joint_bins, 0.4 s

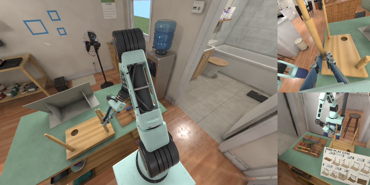R joints 8 39 -4 121 54 67 -160, 367 144 169, -23 78 -58, 96 27 0, 15. Torso joints 411. Base. Camera -10 94 750, 61 -36 -70, -50 -87 0

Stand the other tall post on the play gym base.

129 133 129 127 129 125 125 12 128 128 128 128
